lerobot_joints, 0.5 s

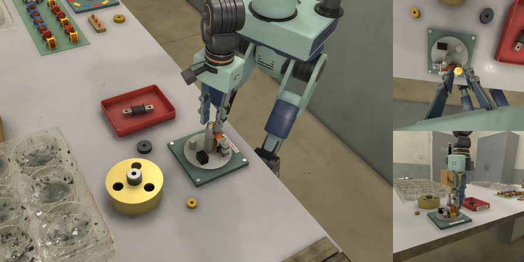R joints 33 45 59 111 -49 54 -129, 474 92 88, 0 0 -100, 0 -100 0, 29. Torso joints 318. Base. Camera 1084 451 755, -59 -39 -71, -59 80 5
{"j1.pos": 33.2, "j2.pos": 44.6, "j3.pos": 59.3, "j4.pos": 111.4, "j5.pos": -48.7, "j6.pos": 53.9, "j7.pos": -128.9, "grip.pos": 21, "t1.pos": 318.3, "forward.pos": 0.0, "left.pos": 0.0, "turn_left.pos": 0.0}

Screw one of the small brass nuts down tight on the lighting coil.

{"j1.pos": 36.7, "j2.pos": 49.6, "j3.pos": 65.8, "j4.pos": 111.6, "j5.pos": -55.2, "j6.pos": 58.3, "j7.pos": -160.0, "grip.pos": 9, "t1.pos": 319.0, "forward.pos": 0.0, "left.pos": -0.1, "turn_left.pos": 0.0}
